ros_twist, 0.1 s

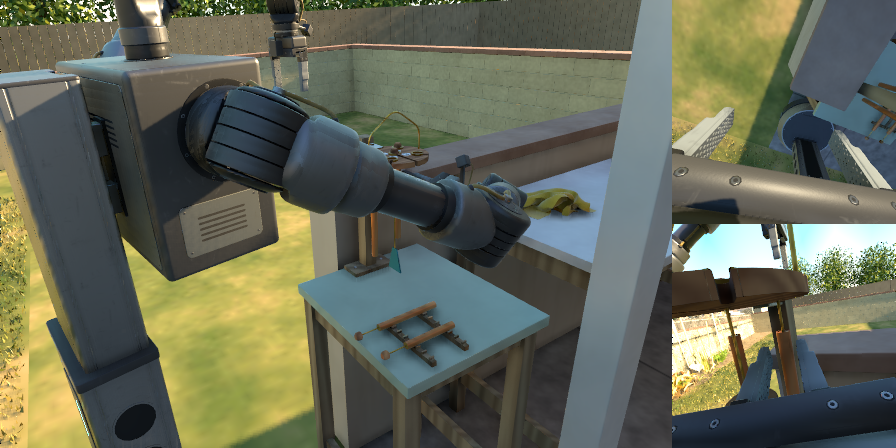R 586 -7 273, -19 96 18, 98 18 6, 29. L 530 346 470, 0 0 -100, 0 -100 0, 110. Base. Camera -205 -739 631, 57 72 -40, 77 -64 -5

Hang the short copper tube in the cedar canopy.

right_twist: {linear: {x: -0.006, y: -0.100, z: -0.030}, angular: {x: -0.41, y: -0.51, z: 0.18}}
right_gripper: {position: 0.029}
left_twist: {linear: {x: 0.000, y: 0.000, z: 0.000}, angular: {x: 0.00, y: 0.00, z: 0.00}}
left_gripper: {position: 0.110}
cmd_vel: {linear: {x: 0.000, y: 0.000}, angular: {z: 0.00}}
